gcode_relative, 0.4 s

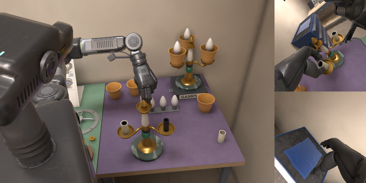R 338 -518 510, 0 0 -100, 100 0 0, 96, tips 15 -12 123, 21 106 124, 4 106 125, -13 107 122, -28 104 102. L 328 355 214, -1 0 -100, 0 100 0, 21, tips 15 -29 124, 24 -64 125, 7 -65 125, -10 -42 57, -22 -41 52. Base. Camera 91 -308 811, 24 74 -62, 93 -37 -8

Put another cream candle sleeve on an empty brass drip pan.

T2 G91 G1 X-0.4 Y-0.4 Z-3.5 A0.0 B0.0 C0.0 S6.1
T2 M100 (thumb) -0.1 1.4 0.6
